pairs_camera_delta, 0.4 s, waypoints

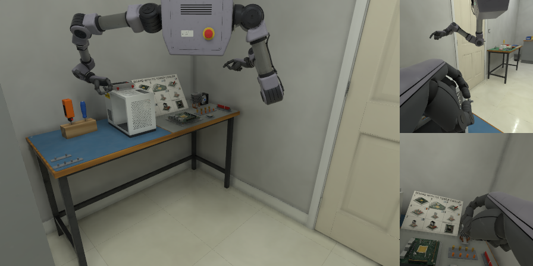R 186 -374 1535, -58 65 49, -36 -75 56, 0, tips 33 78 95, 26 110 121, 5 40 64, -11 38 58, -27 36 55. L -521 -219 1376, 37 91 -20, -93 37 -7, 0, tips 15 -36 108, 22 -54 109, 5 -43 71, -11 -41 62, -27 -38 57. Base. Camera 1353, 1 -92 -38

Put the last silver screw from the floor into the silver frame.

R: position x=+0 y=+0 z=+0 thumb thumb_x=+0 thumb_y=+0 thumb_z=+0 index index_x=+0 index_y=+0 index_z=+0 middle middle_x=+0 middle_y=+0 middle_z=+0 ring ring_x=+0 ring_y=+0 ring_z=+0 little little_x=+0 little_y=-1 little_z=+1 | L: position x=-5 y=-88 z=+86 rotation rx=+24.0 ry=+4.3 rz=+0.6 grip=+1 thumb thumb_x=+0 thumb_y=-2 thumb_z=-1 index index_x=+0 index_y=+1 index_z=-1 middle middle_x=+0 middle_y=+0 middle_z=+1 ring ring_x=+0 ring_y=+0 ring_z=+0 little little_x=+0 little_y=+0 little_z=+0 | base forward=+0 left=+0 turn_left=+0.0
